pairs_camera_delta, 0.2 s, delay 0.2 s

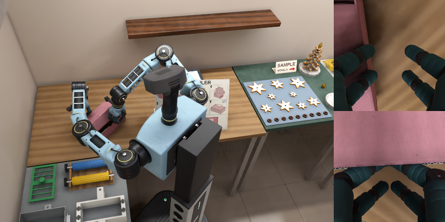R -279 46 1663, -17 59 79, 60 -57 56, 3, tips 19 -10 131, 19 9 131, -19 9 131, -19 -9 131. L -482 12 1684, -16 59 79, -78 -56 26, 34, tips 18 26 131, 19 -25 131, -19 -23 131, -19 25 131. Base. Camera 1351, 3 -68 -73

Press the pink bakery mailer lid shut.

R: position x=+0 y=-2 z=+2 rotation rx=+0.9 ry=-1.6 rz=-0.9 grip=+1 thumb thumb_x=+0 thumb_y=-1 thumb_z=+0 index index_x=+0 index_y=+0 index_z=+0 middle middle_x=+0 middle_y=+0 middle_z=+0 ring ring_x=+0 ring_y=+0 ring_z=+0 | L: position x=+2 y=+3 z=-4 rotation rx=+6.3 ry=-7.6 rz=+4.9 grip=+12 thumb thumb_x=+0 thumb_y=+1 thumb_z=+0 index index_x=+0 index_y=-12 index_z=+1 middle middle_x=+0 middle_y=-18 middle_z=+2 ring ring_x=+0 ring_y=+0 ring_z=+0 | base forward=+0 left=+0 turn_left=+0.0
